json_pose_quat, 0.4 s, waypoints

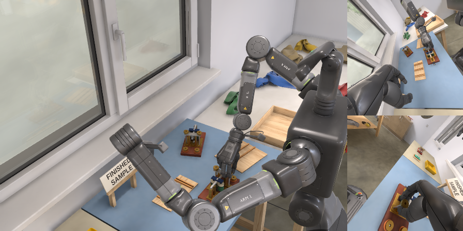R 296 16 96, -1 1 -100, 15 99 1, 17, tips 19 30 124, 24 60 125, 6 64 126, -10 41 60, -22 40 55. L 449 380 344, 0 -1 -100, -26 97 -1, 17, tips 15 -24 124, 15 -69 126, 7 -43 74, -10 -40 66, -21 -40 59. Base. Camera -118 1156 1167, 43 -72 -54, -87 -49 -4
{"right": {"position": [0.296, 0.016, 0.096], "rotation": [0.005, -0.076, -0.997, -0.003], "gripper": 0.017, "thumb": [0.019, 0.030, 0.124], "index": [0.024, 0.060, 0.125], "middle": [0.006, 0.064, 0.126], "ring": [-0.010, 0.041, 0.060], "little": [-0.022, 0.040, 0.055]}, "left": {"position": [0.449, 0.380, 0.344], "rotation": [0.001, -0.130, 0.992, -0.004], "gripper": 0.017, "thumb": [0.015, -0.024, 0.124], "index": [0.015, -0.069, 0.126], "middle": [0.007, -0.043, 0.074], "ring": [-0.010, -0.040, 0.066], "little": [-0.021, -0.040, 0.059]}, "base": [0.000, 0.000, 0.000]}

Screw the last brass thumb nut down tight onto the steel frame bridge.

{"right": {"position": [0.298, 0.013, 0.096], "rotation": [-0.002, -0.401, -0.916, -0.001], "gripper": 0.005, "thumb": [0.018, 0.032, 0.123], "index": [0.023, 0.057, 0.125], "middle": [0.006, 0.062, 0.125], "ring": [-0.010, 0.042, 0.060], "little": [-0.021, 0.040, 0.055]}, "left": {"position": [0.449, 0.380, 0.343], "index": [0.015, -0.068, 0.126], "middle": [0.006, -0.043, 0.073], "ring": [-0.010, -0.040, 0.065]}}
